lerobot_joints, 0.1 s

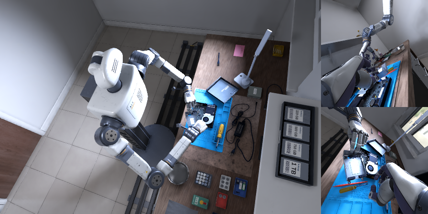R joints 42 21 -77 93 50 -46 -6, 442 73 863, 2 5 -100, 30 95 5, 8, tips 18 31 106, 18 63 108, 6 44 74, -10 40 66, -22 39 60. L joints -19 43 -18 89 141 -51 -122, 346 205 831, 30 -62 -73, -32 65 -69, 0, tips 16 -43 123, 24 -53 125, 7 -53 125, -10 -43 56, -22 -42 51. Torso joints 826. Base. Camera 551 -374 2179, -28 37 -89, 94 30 -18
{"right_j1.pos": 42.3, "right_j2.pos": 21.2, "right_j3.pos": -76.9, "right_j4.pos": 93.2, "right_j5.pos": 49.7, "right_j6.pos": -46.4, "right_j7.pos": -6.2, "right_grip.pos": 8, "right_thumb_x.pos": 17.7, "right_thumb_y.pos": 30.9, "right_thumb_z.pos": 106.4, "right_index_x.pos": 17.6, "right_index_y.pos": 63.3, "right_index_z.pos": 108.1, "right_middle_x.pos": 6.3, "right_middle_y.pos": 43.7, "right_middle_z.pos": 74.4, "right_ring_x.pos": -10.1, "right_ring_y.pos": 40.4, "right_ring_z.pos": 66.2, "right_little_x.pos": -21.6, "right_little_y.pos": 39.3, "right_little_z.pos": 59.5, "left_j1.pos": -18.8, "left_j2.pos": 43.1, "left_j3.pos": -17.7, "left_j4.pos": 88.9, "left_j5.pos": 141.0, "left_j6.pos": -50.8, "left_j7.pos": -122.5, "left_grip.pos": 0, "left_thumb_x.pos": 15.6, "left_thumb_y.pos": -43.3, "left_thumb_z.pos": 122.8, "left_index_x.pos": 23.8, "left_index_y.pos": -53.0, "left_index_z.pos": 125.0, "left_middle_x.pos": 6.5, "left_middle_y.pos": -52.7, "left_middle_z.pos": 124.9, "left_ring_x.pos": -10.1, "left_ring_y.pos": -42.7, "left_ring_z.pos": 55.9, "left_little_x.pos": -21.8, "left_little_y.pos": -41.8, "left_little_z.pos": 50.7, "t1.pos": 825.9, "forward.pos": 0.0, "left.pos": 0.0, "turn_left.pos": 0.0}

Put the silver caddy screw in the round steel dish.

{"right_j1.pos": 38.4, "right_j2.pos": 20.1, "right_j3.pos": -74.6, "right_j4.pos": 94.8, "right_j5.pos": 39.0, "right_j6.pos": -48.9, "right_j7.pos": 5.2, "right_grip.pos": 8, "right_thumb_x.pos": 17.7, "right_thumb_y.pos": 30.9, "right_thumb_z.pos": 105.9, "right_index_x.pos": 17.8, "right_index_y.pos": 63.2, "right_index_z.pos": 108.0, "right_middle_x.pos": 6.2, "right_middle_y.pos": 43.7, "right_middle_z.pos": 73.9, "right_ring_x.pos": -10.1, "right_ring_y.pos": 40.4, "right_ring_z.pos": 66.3, "right_little_x.pos": -21.0, "right_little_y.pos": 39.4, "right_little_z.pos": 58.8, "left_j1.pos": -18.9, "left_j2.pos": 43.1, "left_j3.pos": -17.7, "left_j4.pos": 88.9, "left_j5.pos": 141.1, "left_j6.pos": -51.0, "left_j7.pos": -122.6, "left_grip.pos": 1, "left_thumb_x.pos": 21.5, "left_thumb_y.pos": -79.4, "left_thumb_z.pos": 100.8, "left_index_x.pos": 17.4, "left_index_y.pos": -29.5, "left_index_z.pos": 111.5, "left_middle_x.pos": 3.7, "left_middle_y.pos": -27.0, "left_middle_z.pos": 105.2, "left_ring_x.pos": -10.4, "left_ring_y.pos": -42.2, "left_ring_z.pos": 55.7, "left_little_x.pos": -21.4, "left_little_y.pos": -41.8, "left_little_z.pos": 50.6, "t1.pos": 826.0, "forward.pos": 0.0, "left.pos": -0.2, "turn_left.pos": 0.0}
